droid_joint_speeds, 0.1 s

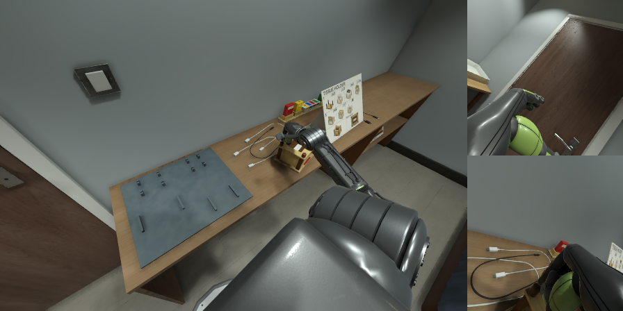R joints -24 44 38 107 26 -52 34, 388 -612 138, 34 -16 -93, 71 -61 36, 0, tips 21 44 81, 17 47 124, 6 43 74, -10 40 67, -23 38 60. L joints -48 11 74 143 108 -25 32, 254 436 389, 90 -44 0, -42 -85 -33, 96, tips 15 12 123, 21 -106 124, 4 -106 125, -13 -107 122, -28 -104 102. Torso joints 422. Base. Head -40 45. Camera 80 -54 633, 54 -45 -71, -64 -77 0

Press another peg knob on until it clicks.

[-0.01, 0.00, 0.02, 0.03, 0.01, -0.03, 0.00, 1.00, 0.000, 0.000, 0.000, 0.000, 0.000, 0.000, 0.000, 0.000, 0.000, 0.000, 0.000, 0.000, 0.000, 0.000, 0.000, 0.00, 0.00, 0.00, 0.00, 0.00, 0.00, 0.00, 0.00, 0.000, 0.000, 0.000, 0.000, 0.000, 0.000, 0.000, 0.000, 0.000, 0.000, 0.000, 0.000, 0.000, 0.000, 0.000, 0.000, 0.000, 0.000, 0.00, 0.00, 0.00]
